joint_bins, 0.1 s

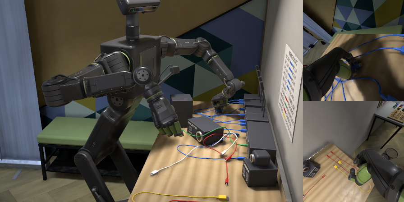R joints 119 95 -108 125 -109 72 -82, 424 -392 289, 28 46 -84, 60 -77 -22, 8, tips 18 31 106, 18 64 108, 6 44 74, -10 40 66, -21 39 60. L joints 76 68 -115 85 -100 90 0, 308 525 14, 2 11 -99, 92 -40 -3, 9, tips 15 -31 124, 23 -55 125, 6 -54 124, -10 -41 62, -21 -39 56. Torso joints 467. Base. Camera 823 -1386 794, -43 83 -35, 89 45 0

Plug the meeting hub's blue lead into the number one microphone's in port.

128 128 128 128 128 128 128 21 128 128 128 128 128 128 128 128 128 128 128 128 128 128 128 128 128 128 128 128 128 128 0 128 128 128 128 128 128 128 128 128 128 128 127 128 127 127 128 128 128 128
